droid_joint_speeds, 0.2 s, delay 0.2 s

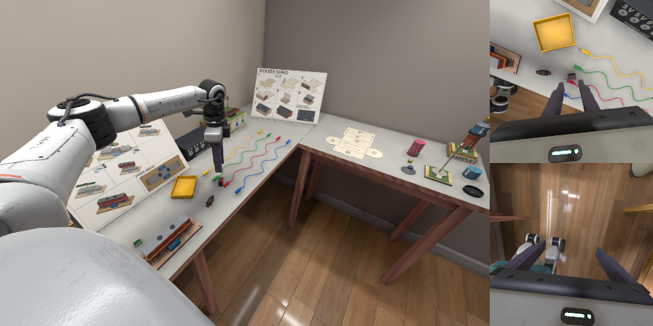R joints -9 135 35 111 139 -90 39, 345 -274 376, 0 0 -100, 0 -100 0, 128. L joints 81 59 -83 70 -94 88 136, 524 458 99, 0 0 -100, 82 57 0, 37. Torso joints 321. Base. Head 37 39. Camera 138 52 553, 62 47 -63, 60 -80 0

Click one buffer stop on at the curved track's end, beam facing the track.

[0.01, -0.01, 0.00, 0.01, 0.00, 0.00, 0.00, 0.00, -0.22, -0.03, -0.03, -0.10, -0.02, -0.26, -0.06, 0.71, 0.000, 0.000, 0.000, 0.00, 0.00, 0.00]
